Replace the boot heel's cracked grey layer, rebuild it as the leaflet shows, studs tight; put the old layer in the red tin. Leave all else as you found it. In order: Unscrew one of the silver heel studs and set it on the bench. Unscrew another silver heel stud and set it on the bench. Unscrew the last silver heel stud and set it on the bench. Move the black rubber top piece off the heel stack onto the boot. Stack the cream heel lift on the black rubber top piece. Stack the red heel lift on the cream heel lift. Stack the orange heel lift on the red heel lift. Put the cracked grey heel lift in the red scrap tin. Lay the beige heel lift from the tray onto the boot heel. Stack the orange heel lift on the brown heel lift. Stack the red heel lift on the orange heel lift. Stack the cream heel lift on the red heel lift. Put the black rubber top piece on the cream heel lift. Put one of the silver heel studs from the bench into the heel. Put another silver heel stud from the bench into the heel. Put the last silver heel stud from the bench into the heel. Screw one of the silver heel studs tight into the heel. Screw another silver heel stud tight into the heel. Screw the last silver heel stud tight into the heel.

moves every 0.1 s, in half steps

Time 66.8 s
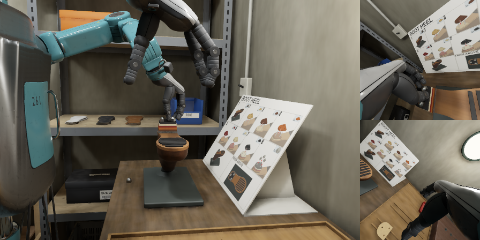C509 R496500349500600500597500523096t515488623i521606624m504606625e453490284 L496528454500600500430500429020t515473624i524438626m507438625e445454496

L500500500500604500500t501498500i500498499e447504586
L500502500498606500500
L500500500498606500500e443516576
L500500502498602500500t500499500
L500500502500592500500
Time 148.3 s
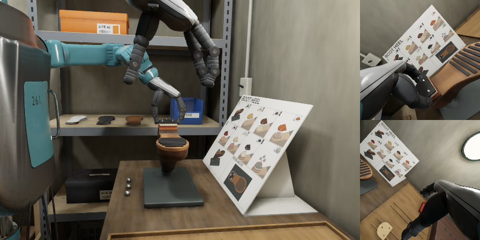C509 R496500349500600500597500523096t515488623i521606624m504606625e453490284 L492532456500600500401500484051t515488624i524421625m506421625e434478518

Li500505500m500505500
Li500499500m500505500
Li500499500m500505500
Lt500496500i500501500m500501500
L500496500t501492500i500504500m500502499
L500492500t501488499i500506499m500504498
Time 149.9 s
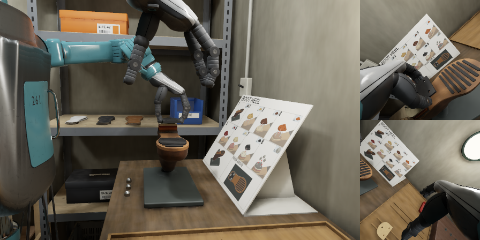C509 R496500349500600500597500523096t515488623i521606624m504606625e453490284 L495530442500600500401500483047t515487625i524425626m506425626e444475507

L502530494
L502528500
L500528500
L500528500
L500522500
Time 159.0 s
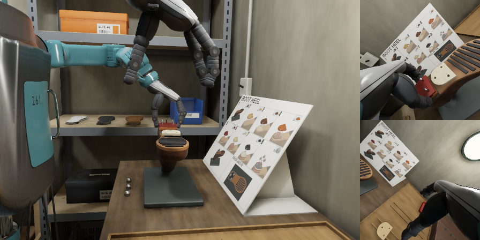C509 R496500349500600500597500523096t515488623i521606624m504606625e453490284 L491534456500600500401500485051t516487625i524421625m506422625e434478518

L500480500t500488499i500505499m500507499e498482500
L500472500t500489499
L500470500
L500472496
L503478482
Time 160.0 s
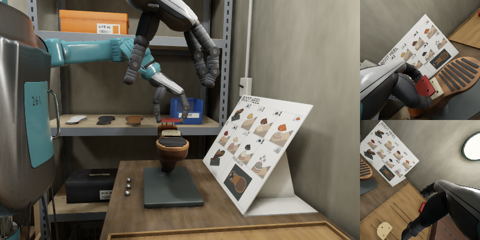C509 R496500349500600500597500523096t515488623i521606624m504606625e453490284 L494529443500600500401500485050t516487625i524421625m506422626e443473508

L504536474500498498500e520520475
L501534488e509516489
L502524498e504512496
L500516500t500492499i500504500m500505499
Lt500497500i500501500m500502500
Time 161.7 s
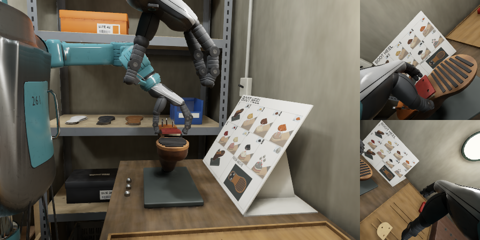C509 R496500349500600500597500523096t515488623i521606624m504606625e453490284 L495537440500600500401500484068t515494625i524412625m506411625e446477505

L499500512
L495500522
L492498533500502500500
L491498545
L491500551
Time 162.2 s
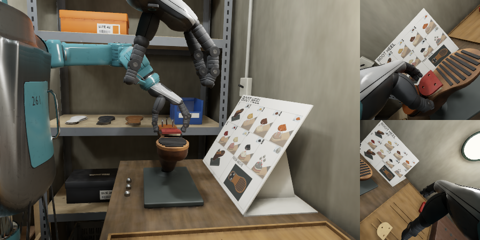C509 R496500349500600500597500523096t515488623i521606624m504606625e453490284 L493536447501600500401501485068t515495625i524412625m506411625e441478511

L491502547500502502500
L492502539t500498500i500503500m500503500
L496500526t500496500i500505500m500505500
L497500516t500496500i500505500m500505500
L499500508t500496500i500505500m500505500
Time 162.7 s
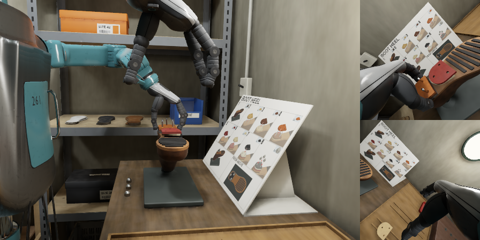C509 R496500349500600500597500523096t515488623i521606624m504606625e453490284 L491537456500600500401500486061t515492625i524416625m506416626e435478518

Lt500496500i500505500m500505500
Lt500496500i500505500m500505500
Lt500501500i500501500m500505500
Lt499500500m500501500
Lt500495500i499502500m500502499
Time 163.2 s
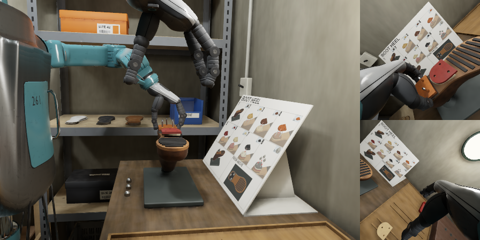C509 R496500349500600500597500523096t515488623i521606624m504606625e453490284 L491537456500600500401500486055t515490625i524420625m506421626e435478518

Lt500490499i499504500m500503499
L500496500t501488499i499505500m500505499
L500492500
L500484500t501489499i500507499m500507499e498482500
L500476500
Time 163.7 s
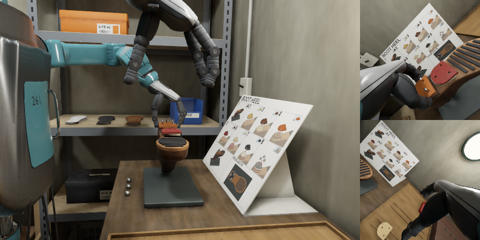C509 R496500349500600500597500523096t515488623i521606624m504606625e453490284 L491534456500600500401500486052t515488624i524421625m506421625e434477518

L500472500
L500472500
L500472498
L501476492
L505482478
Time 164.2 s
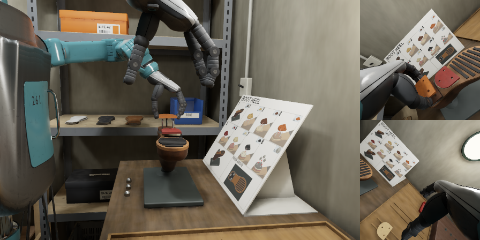C509 R496500349500600500597500523096t515488623i521606624m504606625e453490284 L492527455500600500401500486051t515488624i524421625m507422625e434473518

L508490463
L509500451
L510510443
L509520447
L507528457e528510466
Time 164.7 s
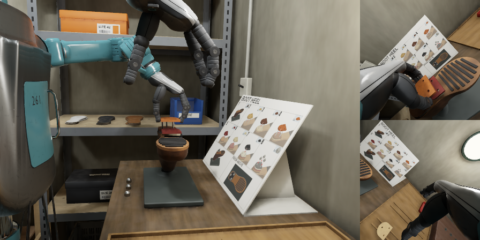C509 R496500349500600500597500523096t515488623i521606624m504606625e453490284 L494529442499600500401499486051t515488624i524421625m507422625e443473508

L504530474e519512477
L503528486500500498500e511510485
L502522496e504508496
L500514500t500491499i499504499m500504499e502508498
Lt500497500i500501500m500501500
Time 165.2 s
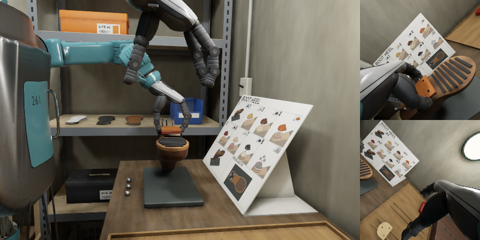C509 R496500349500600500597500523096t515488623i521606624m504606625e453490284 L495535439500600500401500486052t515489624i524421625m507422625e446476505

L500502500t500501500i500499500m500499500
Lt500501500i500499500m500499500
Lt500502500i500498500m500498500
Lt500502500i500498500m500497500
Lt500505500i500494500m500493500
Lt500505500i500492500m500492500
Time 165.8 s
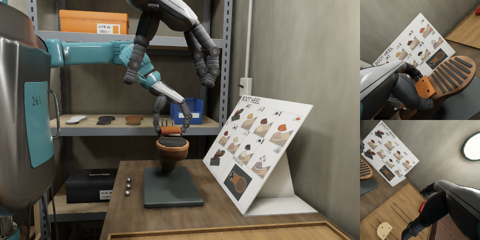C509 R496500349500600500597500523096t515488623i521606624m504606625e453490284 L495535439500600500401500486062t515493624i524416625m507415626e446476505

Lt500503500i500494500
hold
hold
hold
L500500504
L499500508
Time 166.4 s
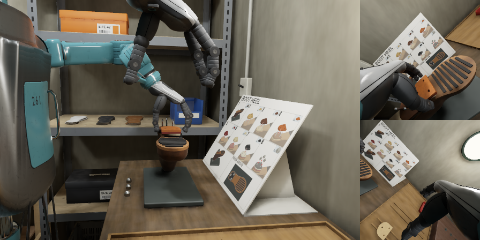C509 R496500349500600500597500523096t515488623i521606624m504606625e453490284 L495535439500600500401500486068t515495624i524412625m507411625e446476505

L497500516
L496500524
L494504534
L493506541
L493508543
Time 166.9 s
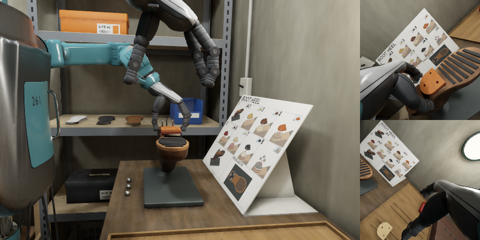C509 R496500349500600500597500523096t515488623i521606624m504606625e453490284 L493536447500600500401500486068t515495624i524412625m507411625e441477511

L493510543
L494510536
L496508528t500496500i500503500m500503500
L497506518t500494500i500506500m500505500
L499504512m500505500
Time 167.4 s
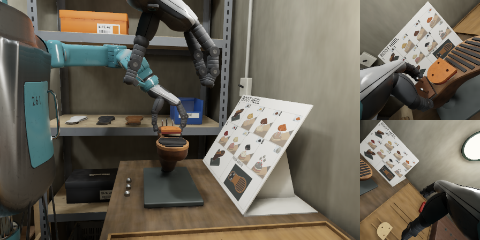C509 R496500349500600500597500523096t515488623i521606624m504606625e453490284 L492538456500600500401500486061t515491624i524416625m507415625e435479518

Lt500495500i500506500m500505500
Lt500501500i500505500m500505500
Li500505500m500505500
Li499500500m500505500
Li500499500m500505500
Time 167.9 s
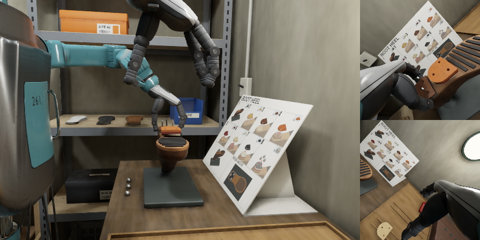C509 R496500349500600500597500523096t515488623i521606624m504606625e453490284 L492538456500600500401500486056t515492624i524421625m507421626e435479518

Lt500497500i500501500m500501500
Lt500492500i500504500m500502499
Lt500488500i500506500m500503499
R500500504t500506501i500494501m500494500 L500498500t500488500m500505499
R501500508t500511501i500489501m500488500 L500494500t500488499i499506499m500506498
R499500518t500511501i500488501m500488500e519500515 L500486500e498484500
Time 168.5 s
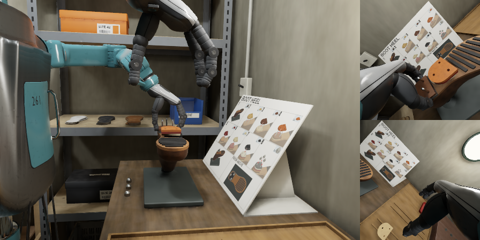C509 R496500350500600500597500523086t515496624i521597626m504598625e454490284 L492537456500600500401500486053t515490625i524422625m507422625e435478518

R498498530t500508500m500494500e527494520 L500476500m499506499
R497498544500502500500t500513501i500493501m500497500e538488528 L500470500
R498500556t500502500i500499500m500498500e547482539 L500472500
R499498570t500506500i500498500m500497500e553474549 L500472502
R497498582500502500500t501520499i500488500m500492500e556462555 L500470502500502502500
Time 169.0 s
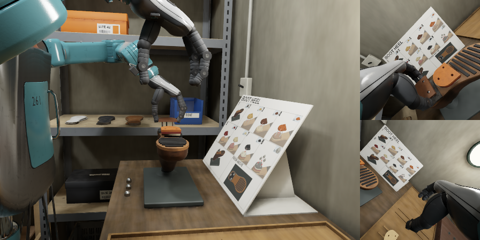C509 R495499365500600500598500522069t515507625i521590626m504592625e465487293 L492530456500600500401500486053t515490624i523422625m506422625e434474518

R496498592t500499500i500500499m500498500e556454564 L502468504500512500500
R495500603500502500500i500502499m500499500e557450576 L503468510500524500500
R495500607502502500500e550444587 L505474518500534500500
R495502609502502500500e538432588 L510480525498538500500
R495502609502502500500 L512484531498538500500
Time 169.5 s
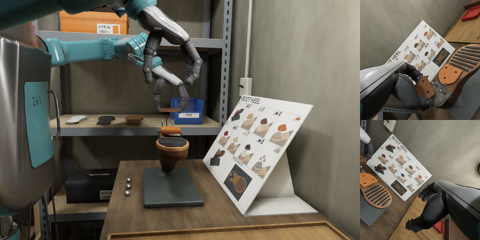C509 R494499392500600500598500520069t515505625i521589625m504589625e479472314 L493523460500600500401500512053t515490624i523422625m506422625e428471523

R495504607500502500500e520434595 L512490533500536500500
R497510606500502500500e514444597 L512496533500536500500
R497508604502504498500 L512496535500538500500
R495512607 L512498535500538500500
R495516607502502500500 L514498535500538500500
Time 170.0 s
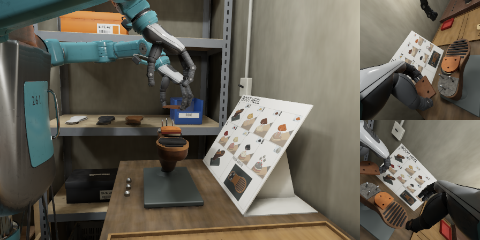C509 R493501418500600499598500517070t515505625i521589625m504589625e483462342 L496522468500600500409500542053t515490624i523422625m506422625e421474528

R497522606 L514500535500538500500
R497526604502502500500 L512502535500538500500
R496532600 L512504533500536500500
R496542592502502498500 L512504531500534500500
R497548580502502498500 L510502525500528498500
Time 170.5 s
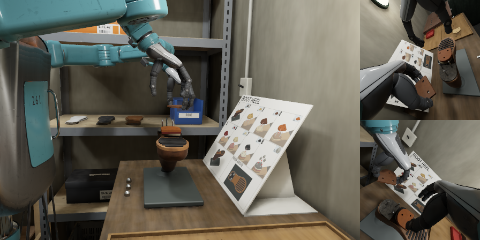C509 R492511447500600500599500515070t515505625i521589625m504589625e481464369 L500522478499600499430500571053t515490624i523422625m506422625e421478528

R498554562500502500500 L507502518500520498500
R497554542 L503502510502510500500
R498550526e496536526 L502500502502504500500
R499542514502500500500e501536512
R500534504502502500500e502530506
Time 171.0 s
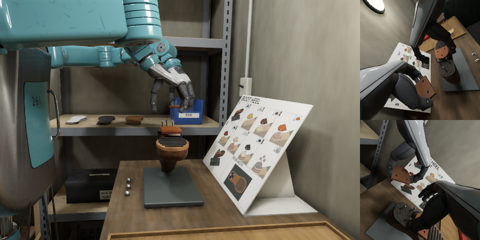C509 R491523456500600500599500514070t515505625i521589625m504589625e478473379 L501522480500600500435500576053t515490624i523422625m506422625e422479528

R500526500
R500518500
R502510500
hold
hold
R500502500
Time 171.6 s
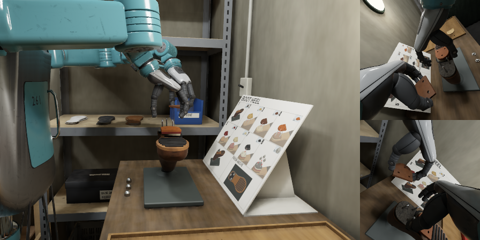C509 R491527456500600500599500513070t515505625i521589625m504589625e479476380 L501522480500600500435500576053t515490624i523422625m506422625e422479528

R500506500
R502510500
R502520500
R500530500
R500534500
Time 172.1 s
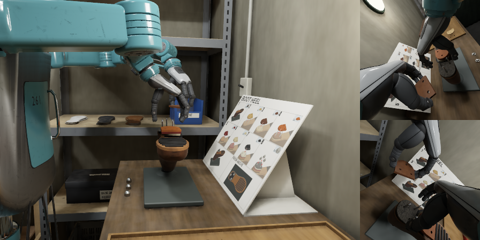C509 R491531456500600500599500513070t515505625i521589625m504589625e479478380 L501522480500600500435500576053t515490624i523422625m506422625e422479528

R500532500e502530500
R500530500e502540500
R500530500t500501500i500496500m500497500e500534500
R500522500t500503500i500494500m500495500
R500514500i500494500m500495500
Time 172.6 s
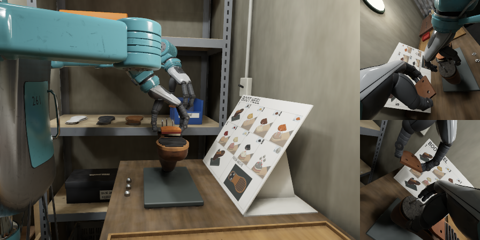C509 R492539456500600500599500513066t515505625i521586625m504587625e479485380 L501522480500600500435500576053t515490624i523422625m506422625e422479528

R500508500t500503500i500494500m500495500
Rt500503500i500495500m500495500
Rt500498500i500495500m500495500
Ri500500501m500495500
Rt500501500i500499500m500499500
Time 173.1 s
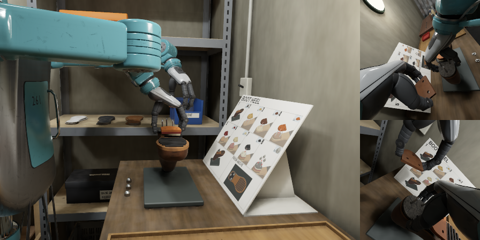C509 R492540456500600500599500513060t515506625i521581625m504580626e479486380 L501522480500600500435500576053t515490624i523422625m506422625e422479528

Rt500506500i500496500m500499500 Lt499489499m501505499
Rt500511499i500493499m500498499
Ri500493499m500496499
R500498500t501511499i500492499m500495499
R500496500
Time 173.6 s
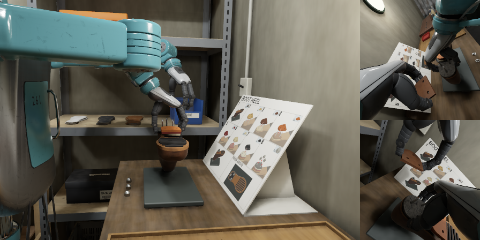C509 R492539456500600500599500513056t515509624i521580625m504580625e479486380 L501522480500600500435500576053t514490624i523422625m507422625e422479528

R500494500i499492499m500495499
R500492500
R500488500 Lt501488500i500505500
R500480500
R500474500
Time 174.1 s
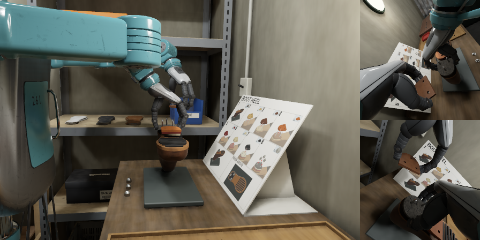C509 R492536456500600500599500514055t515509624i521579625m504579625e479484380 L501522480500600500435500576053t514490625i524422625m507422625e422479528

R498472500
R500470500
R500470500 Lt502489499m499506499
R500472498
R505478490
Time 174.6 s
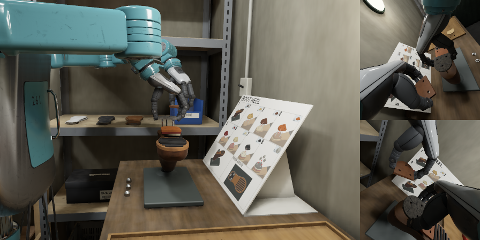C509 R491528455500600500599500514055t515509624i521579625m504579625e479480379 L501522480500600500435500576053t515490624i524422626m506422625e422479528

R514484475500502500500
R521490461500506500500 L500500500
R527494448500508500500
R532498436500508500500
R537498427500508500500t499510500
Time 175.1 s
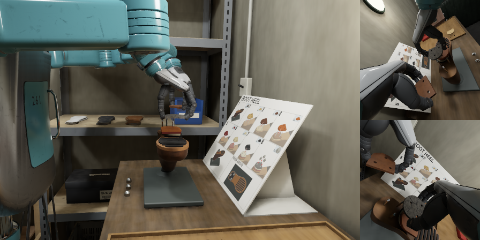C509 R497526444500600500600500509055t516509624i521579625m504579625e483478369 L501522480500600500435500576053t515490624i524422626m506422625e422479528

R541498417498510500500e519508425
R544498411498512500500e515504423
R546502409500512500500e511502417
R548500409500512500500e506504413
R548502407498512500500e501504418 Le500494500
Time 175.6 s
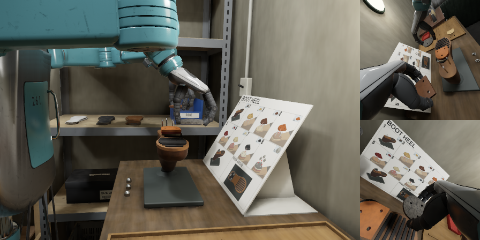C509 R511526419500600500600500498055t514509624i521579625m504579625e487479347 L501522480500600500435500576053t515490624i524422626m506422625e422479528

R548504409498512500500
R546504409500510500500
R546506407500510500500
R548504407500512500500
R546506409498512500500
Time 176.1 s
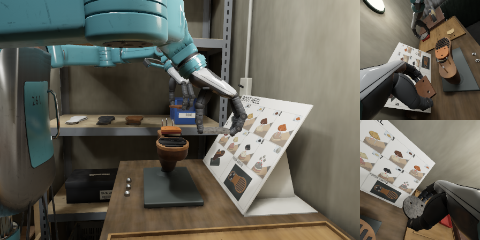C509 R523527394500600500599500487055t514509624i521579625m504579625e484480326 L501522480500600500435500576053t515490624i524422626m506422625e422478528

R546506409498512500500
R546508409500512500500
R546508409500512500500
R548510407500512500500t501510500i500493500
R548510407500512500500
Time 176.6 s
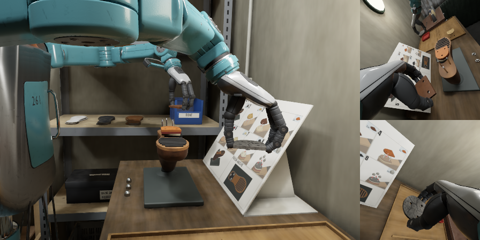C509 R535529372500600500597500478055t514509624i521578625m504579625e478481311 L501522480500600500435500576053t515490624i524422626m506422625e422478528

R546512409500512500500
R546514409500512498500
R546516409500510498500
R546516409500510500500
R546518411500512500500
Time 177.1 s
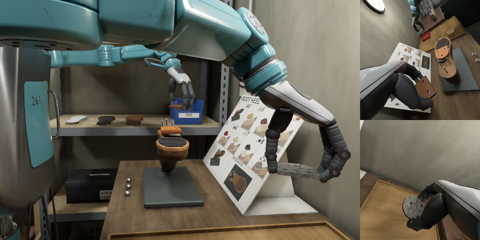C509 R547533347500600500595500468055t515509625i521578626m504579625e473484302 L501522480500600500435500576053t515490624i524422626m506422625e422478528

R546522411500512498500
R546526411500512498500
R544528413500512498500
R543532415500512498500
R539536425500510500500
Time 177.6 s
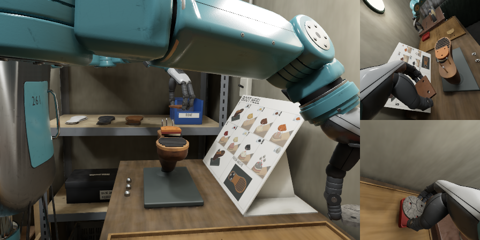C509 R559540324500600500591500458055t515509625i521578626m504579625e471487300 L501522480500600500435500576053t515490624i524422626m506422625e422478528

R532540436498508500500
R525542452498508498500
R518544465500508498500
R513540479
R507534490500504500500t502510499i500494499
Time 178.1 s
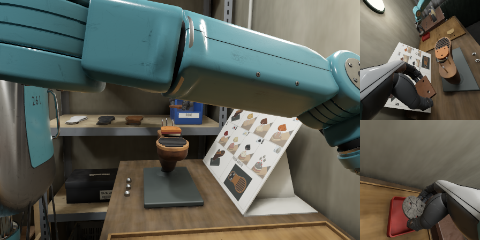C509 R566552311500600500587500451055t515509625i521578626m504579625e474491304 L501522480500600500435500576053t515490624i524422626m506422625e422478528

R502528498
R500524500
R500518500
R500514500
hold
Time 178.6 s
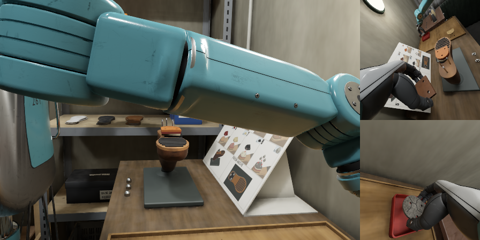C509 R566558311500600500587500451055t516509624i521578625m504579625e474494306 L501522480500600500435500576053t515490624i524422626m506422625e422478528

hold
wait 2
R502500496
R503500490
R503506484
R505514480t499510500m500497500
